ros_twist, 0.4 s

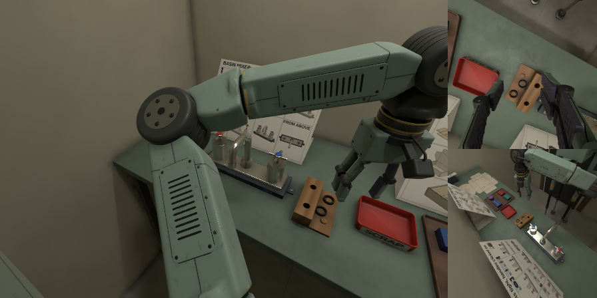R 599 -44 196, 0 0 -100, -44 90 0, 58. Base. Head 31 40. Camera 229 44 523, 66 40 -64, 52 -86 0

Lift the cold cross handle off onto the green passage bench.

twist: {linear: {x: 0.105, y: 0.206, z: -0.014}, angular: {x: -0.01, y: 0.00, z: 0.35}}
gripper: {position: 0.058}
cmd_vel: {linear: {x: 0.000, y: 0.000}, angular: {z: 0.000}}
head: {pan: 0.00, tilt: 0.00}
